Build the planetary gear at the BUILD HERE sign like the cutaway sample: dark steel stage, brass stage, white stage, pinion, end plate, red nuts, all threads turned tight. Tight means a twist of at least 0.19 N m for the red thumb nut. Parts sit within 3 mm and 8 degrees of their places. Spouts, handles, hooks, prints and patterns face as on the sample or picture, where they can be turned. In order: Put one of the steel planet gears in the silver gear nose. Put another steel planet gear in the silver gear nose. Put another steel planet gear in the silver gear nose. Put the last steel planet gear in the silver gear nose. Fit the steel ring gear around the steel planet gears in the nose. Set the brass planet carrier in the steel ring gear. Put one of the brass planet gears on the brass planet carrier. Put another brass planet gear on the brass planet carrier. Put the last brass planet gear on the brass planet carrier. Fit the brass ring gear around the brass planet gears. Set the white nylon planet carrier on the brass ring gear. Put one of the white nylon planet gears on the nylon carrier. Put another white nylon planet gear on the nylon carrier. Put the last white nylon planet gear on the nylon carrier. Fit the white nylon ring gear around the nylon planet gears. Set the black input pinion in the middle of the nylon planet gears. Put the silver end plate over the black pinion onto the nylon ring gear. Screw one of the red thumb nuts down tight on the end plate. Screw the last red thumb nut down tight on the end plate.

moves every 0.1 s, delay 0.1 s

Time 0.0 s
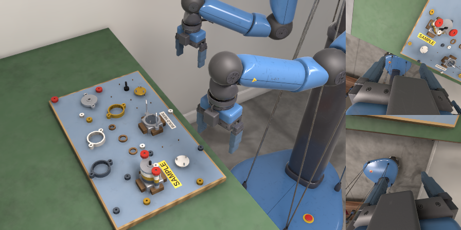C544 R514720556500600500428500569094e590686561 L528692431500600500427500569094e599655460

hold
R500497500 L500497500
R500490500e500491500 L500490500e500491500
R500484500e501483500 L500484500e500483500
R500483500e501481500 L500483500e501481500
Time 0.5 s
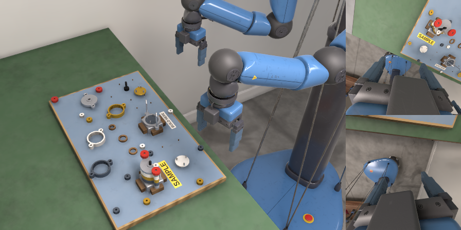C544 R514716556500600500428500569094e590683561 L527688431500600500427500569094e599651460

R501488500e501487500 L501488501e501488500
hold
hold
R500500500
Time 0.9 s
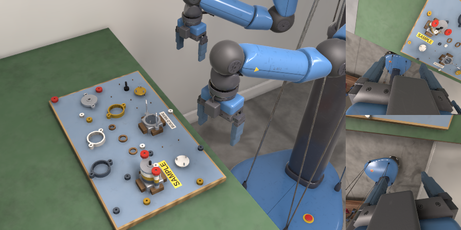C544 R514713556500600500428500569094e590679561 L528685431500600500427500569094e599648460

hold
hold
hold
B503498498
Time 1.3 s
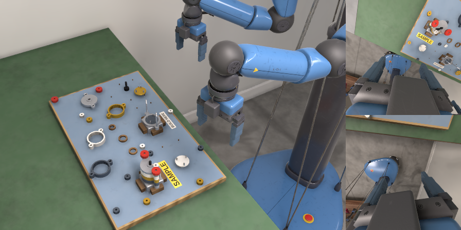C544 R514713556500600500428500569094e590679561 L528685431500600500427500569094e599648460

B507494495
B512490491
B517487488
B521485485
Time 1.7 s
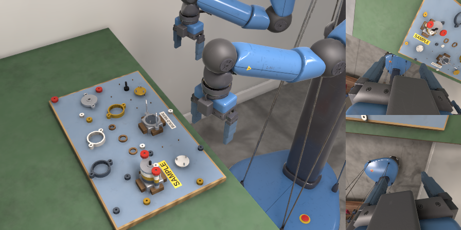C544 R510712558499600500429500571094e585679561 L520685433500600500429500571094e591648460

B525482483
B527479480
B530477478
B531475477
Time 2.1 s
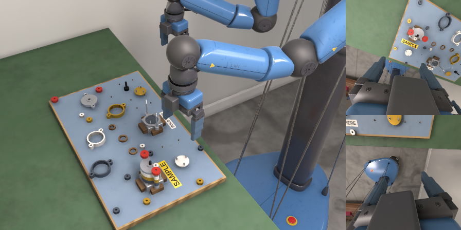C544 R498713562500600500433500574094e575679561 L501685437500600500433500574094e577648461

B533474476
B534473475
B536473474
B535473474
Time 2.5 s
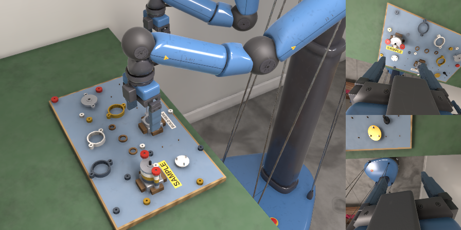C544 R481713570500600500439500579094e559679564 L476685445500600500439500579094e554648463

B534473475
B533474476
B531476477
B528478479
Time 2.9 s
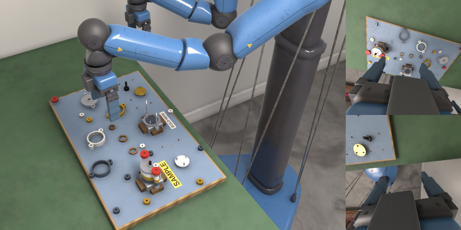C544 R463713581500600500446500584094e538679568 L447685457500600500445500584094e524648468

B526480481
B523483484
B519486487
B514490490
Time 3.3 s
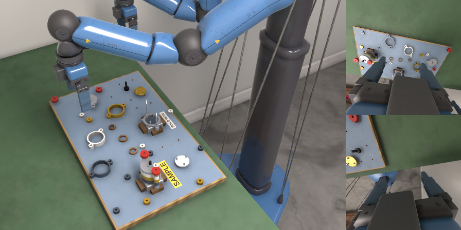C544 R453713588500600500450500587094e527679571 L430686465500600500450500586094e508648472

B510493492
B505496496
hold
hold
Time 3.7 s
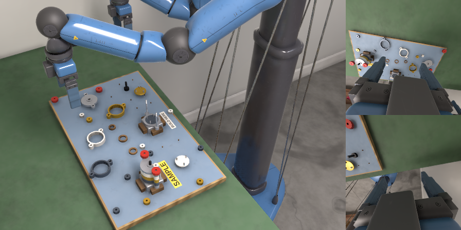C544 R450713590500600500451500587094e524679572 L426685467500600500451500587094e503648473

hold
hold
hold
hold
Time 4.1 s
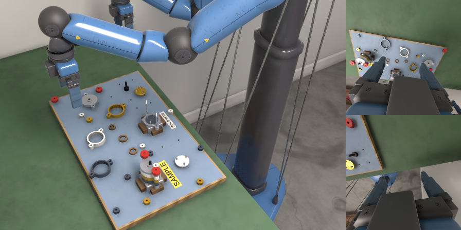C544 R451713590500600500451500587094e525679572 L427685467500600500451500587094e504648473

hold
hold
hold
L505507493500502500460
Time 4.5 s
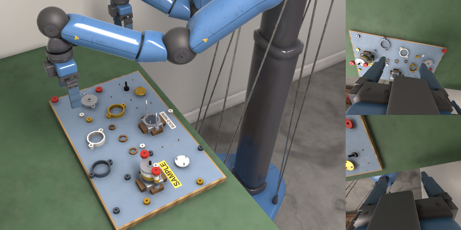C544 R451713590500600500451500587094e525679572 L427685467500600500451500587094e503648473

L509516485500504500460
L512526477500506500460
L515532471500508500500
L518536469500509500460
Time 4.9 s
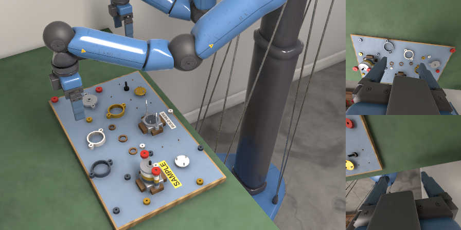C544 R451713590500600500451500587094e525679572 L431694460500600500457500590080e507651471

L518535468500509500460
L518533468500509500470
L519530466500510500500
L521522462500511500500
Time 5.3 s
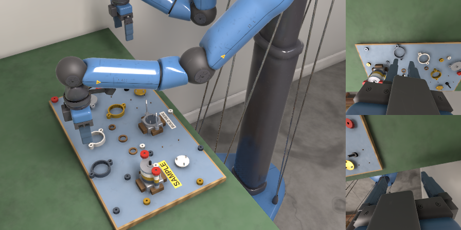C544 R451713590500600500451500587094e525679572 L440710443500600501473500596028e516659464

L523514459499511500500
L524510458499511501500
L524513459500512500500
L522520462500511500500
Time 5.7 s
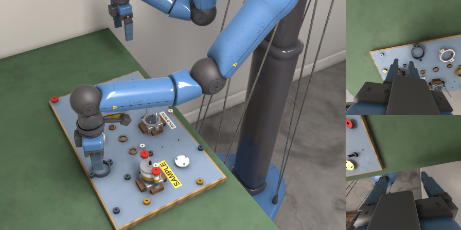C544 R451713590500600500451500587094e525679572 L450717425500600500490500599028e523662457

L519529466500510500500
L517534469499509500500
L515534472499507500500
L511528481500505500500
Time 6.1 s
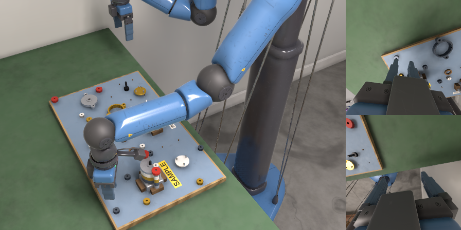C544 R451713590500600500451500587094e525679572 L458731411500600500503500600028e526662452

L506519489500503500500
L503509496
hold
hold
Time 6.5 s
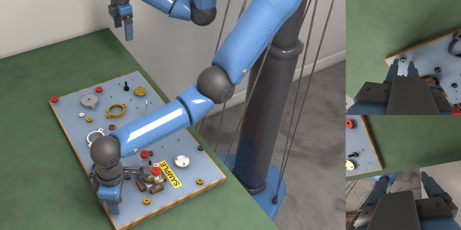C544 R451713590500600500451500587094e525679572 L460736408500600501506499600028e526661450

hold
L500506500
L500512500
L500511500
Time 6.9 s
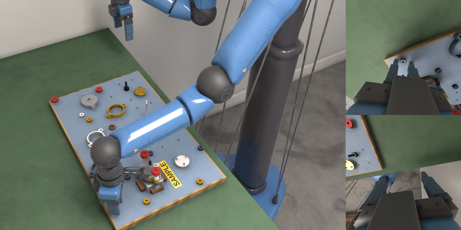C544 R451713590500600500451500587094e525679572 L460738409500600500506500600028e526661450

L500506500
L500502500
hold
hold
L500500500499501500472
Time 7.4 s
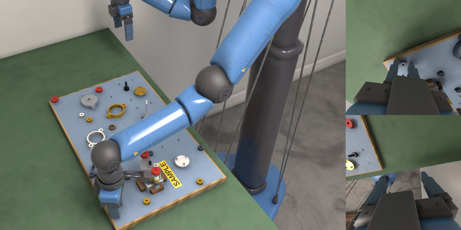C544 R451713590500600500451500587094e525679572 L460740408500600500506500600028e525660449

hold
L500500500500500500500
hold
hold
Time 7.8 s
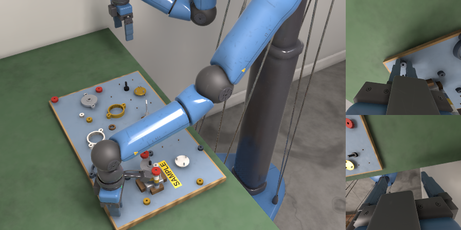C544 R451713590500600500451500587094e525679572 L460740409500600500507500600016e525660450

hold
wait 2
L501491501
L502481504500501500500
L504470513500505500500
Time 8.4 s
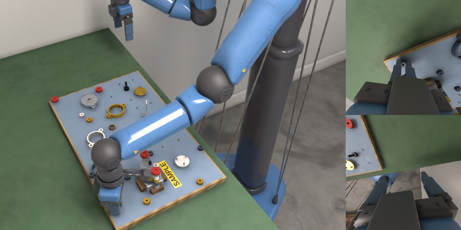C544 R451713590500600500451500587094e525679572 L460738409500600500507500600015e526661450

L507461523500508500500
L510459531500510500500
L512462536501512499500
L513469540501514499500
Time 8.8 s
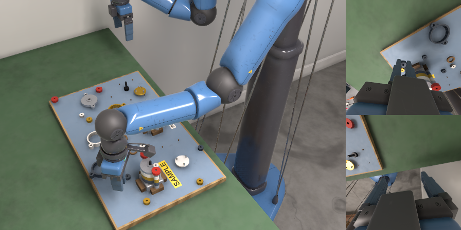C544 R451713590500600500451500587094e525679572 L464720421500600499522501598015e534669459

L513476543500515500500
L515486547500516500500
L516494550501517499500
L516499550501517499500
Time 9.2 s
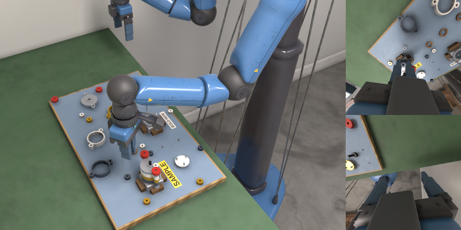C544 R451713590500600500451500587094e525679572 L470712441499600499544501590015e543674468

L516500551500517499500
L516501551500518500500
L516501550501518500500
L516501550501517499500
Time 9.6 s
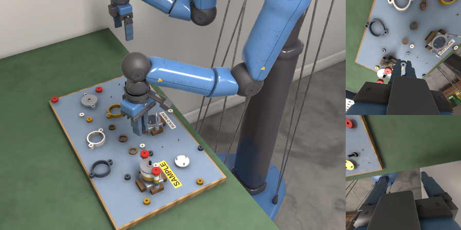C544 R451713590500600500451500587094e525679572 L476713461499600499564501577015e550677474

L516500550500517499500
L516500549500517500500
L515501547501516500500
L511505535501512500500
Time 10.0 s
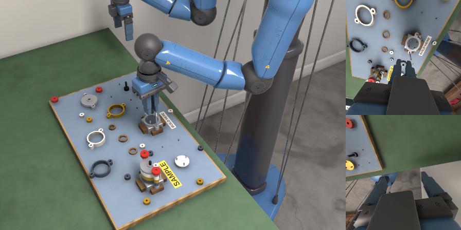C544 R451713590500600500451500587094e525679572 L483713485500600499583501556015e559679480

L506511522501508500500
L503524510
L501533503
L500528500500500500500
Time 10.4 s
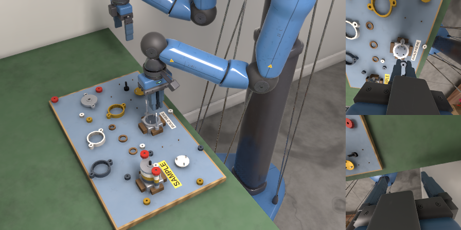C544 R451713590500600500451500587094e525679572 L485722491500600500587500550015e563679480

L500517500
L500508500
hold
hold
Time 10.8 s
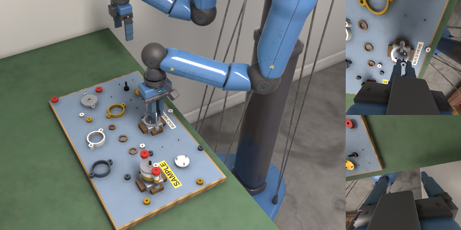C544 R451713590500600500451500587094e525679572 L485727491500600499587500550015e564679480

hold
hold
L500504500
L501509500
L501510500
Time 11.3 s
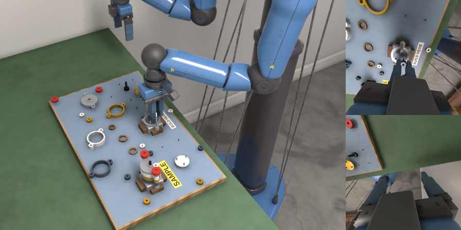C544 R451713590500600500451500587094e525679572 L485729491500600499587500550015e564679480

L500508500
L500506500
L500506500
hold
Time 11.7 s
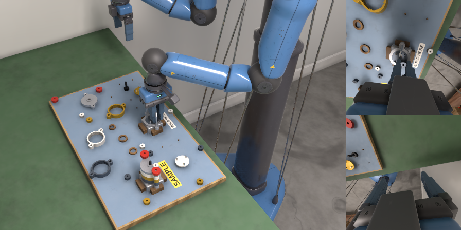C544 R451713590500600500451500587094e525679572 L485732491500600499587500550015e564679480

hold
L500500500
hold
L500500500500500500510
L500500500500500500504
L500499500
L500492500
L500483500
L500470500
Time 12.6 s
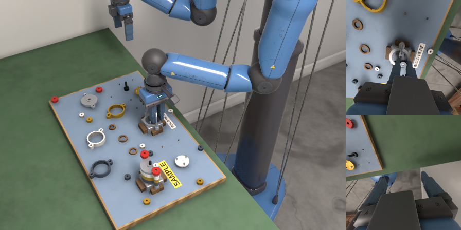C544 R451713590500600500451500587094e525679572 L485731491500600499587500550019e564679480

L500460500
L500463499
L500474496500500500509
L498486486
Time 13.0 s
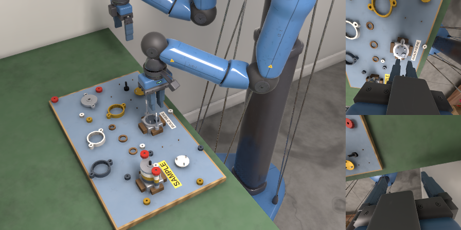C544 R451713590500600500451500587094e525679572 L485716491499600499587501550019e562679481

L496496475
L494507464500499499500
L493516458
L494525459500499500500
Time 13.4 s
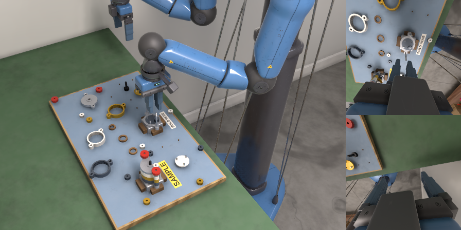C544 R451713590500600500451500587094e525679572 L484714480500600500586500550019e560679479

L495532463
L496536470500499500500
L496537477
L498529486
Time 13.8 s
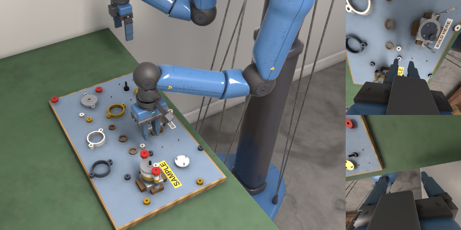C544 R451713590500600500451500587094e525679572 L481729463501600501586499552028e559678477

L499518495
L500508500
hold
hold
